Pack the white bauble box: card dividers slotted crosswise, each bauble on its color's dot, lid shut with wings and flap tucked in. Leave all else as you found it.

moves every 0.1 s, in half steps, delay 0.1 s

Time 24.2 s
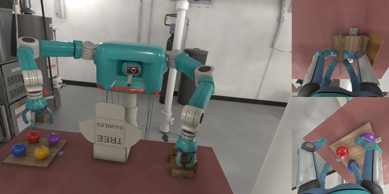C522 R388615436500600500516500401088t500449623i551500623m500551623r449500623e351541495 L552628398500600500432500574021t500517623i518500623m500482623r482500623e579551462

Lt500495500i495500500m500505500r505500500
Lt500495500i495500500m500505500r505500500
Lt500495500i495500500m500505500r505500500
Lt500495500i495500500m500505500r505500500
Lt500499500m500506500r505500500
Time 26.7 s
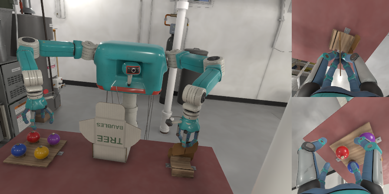C522 R388615436500600500516500401088t500449623i551500623m500551623r449500623e351541495 L553609405500600500411500545002t500507623i509500623m500492623r492500622e588539466

L501498516499464501500
L501498516499464501500
L501500516500464500500
L501500516500466500500
L501498516499466499500
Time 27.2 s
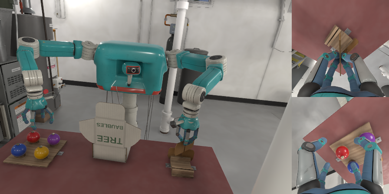C522 R389615436500600500516500401088t500449623i551500623m500551623r449500623e351541495 L553610409500600500401499513002t500507623i509500623m500492623r492500622e591538467

L501498516499464499500
L501498516500464500500
L501498516500464500500
L501498516500466500500
L503496514499466501500i486501492r513501493
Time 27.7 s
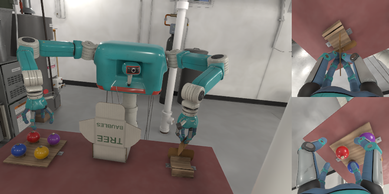C522 R388615436500600500516500401088t500449623i551500623m500551623r449500623e351541495 L553610413500600501402500479002t500507623i509500623m500492623r492500622e594537469

L500496514499464501500e506486506
L500498514500464500500e504488504
L500498514499466499500
L501498516499468499500
L503498514500470500500
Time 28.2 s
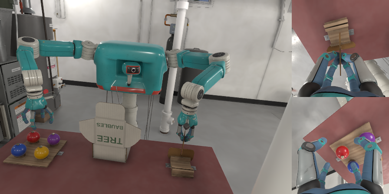C522 R388615436500600500516500401088t500449623i551500623m500551623r449500623e351540495 L553610416500600500415500448002t500507623i509500623m500492623r492500623e596534471

L501496510500476500500i486501492r513501492
L500498508500484500500i486501492r513501492
L500498506500492500500i486501492r513501492
Li486501492r513501492
Li486501493r513501493
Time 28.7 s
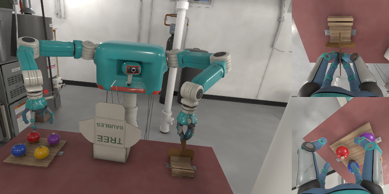C522 R389615436500600500516500401088t500449623i551500623m500551623r449500623e351541495 L553610418500600500426500433002t500507623i509500623m500492623r492500622e597534472

Li486501493r513501493
Li486501492r513501492
L500500500t500489494i486502492r513502493
L499506499i486502492r513502493
L497508500500502500500i486502492r513502493
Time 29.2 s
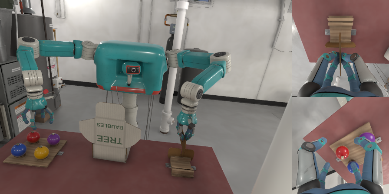C522 R388615436500600500516500401088t500449623i551500623m500551623r449500623e351540495 L553610418500600501426500433002t500507623i508500623m500492623r492500623e597534471

L499508501i486502492r513502492
L501508501i486502492r513502492
L501510501i486502492r513502492
L499510501i486502492r513502493
L499510501i486502492r513502493
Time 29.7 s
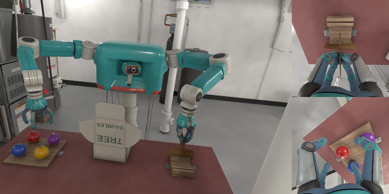C522 R388615436500600500516500401088t500449623i551500623m500551623r449500623e351540495 L553614418500600501426500433002t500507623i508500623m500492623r492500623e597536471

L500510503i486502492m501514492r513502493
L500510503i486502492m501514492r513502492
L500508503i486502492m501514492r513502492
Li486502492m501514492r513502492
Li486502492m501514492r513502493
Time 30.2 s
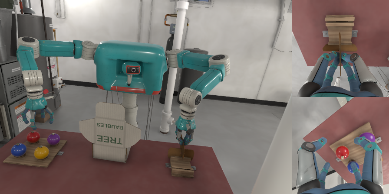C522 R388615436500600500516500401088t500449623i551500623m500551623r449500623e351540495 L553617418500600501426500433002t500507623i508500623m500492623r492500623e596537470

Li486502492m501514492r513502493
Li486502492m501514492r513502493
L500502500i486502492m501514492r513502492
L500510500i486502492m501514492r513502492
L500516503i486502492m501514492r513502492
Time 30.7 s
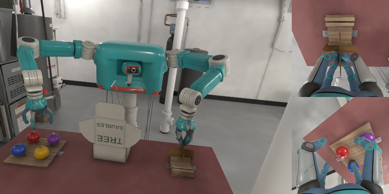C522 R388615436500600500516500401088t500449623i551500623m500551623r449500623e351540495 L553617418500600501426500433002t500507623i508500623m500492623r492500623e596538470

L500518503i486502492m501514492r513502493
L501520501i486502492m501514492r513502493
L500520500i486502492m501514492r513502493
L500526503500500500500i486502492m501514492r513502492
L501534504
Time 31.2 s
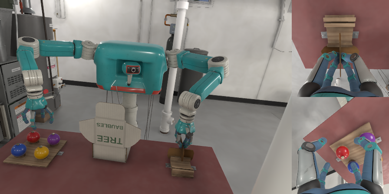C522 R388615436500600500516500401088t500449623i551500623m500551623r449500623e351540495 L553620418500600500426500433002t500507623i508500623m500492623r492500623e596540470

L501524501
L501520504
L501520504
hold
hold
